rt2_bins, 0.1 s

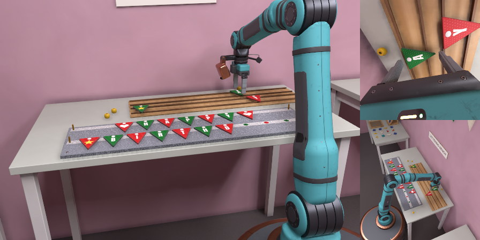R 723 -147 41, 0 0 -100, -98 20 0, 93. Camera -554 694 499, 86 -36 -38, -39 -92 -3

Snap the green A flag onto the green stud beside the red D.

0 128 128 127 128 128 128 40
